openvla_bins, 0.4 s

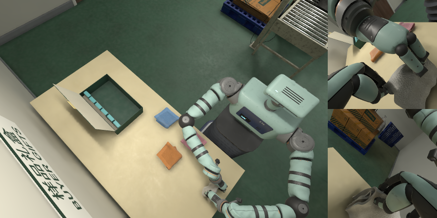R 314 441 1079, -4 44 90, 73 63 -28, 5, tips 14 34 103, 20 50 104, 4 53 104. L 260 492 1050, -2 44 90, 73 62 -29, 0, tips 10 -39 101, 15 -50 105, 4 -43 102. Base. Camera 1257, 7 -41 -91

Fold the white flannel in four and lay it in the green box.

115 120 140 119 136 122 0 128 128 128 128 128 128 128 128 128 115 121 140 118 137 123 0 128 128 128 128 128 128 128 128 128 128 128 128
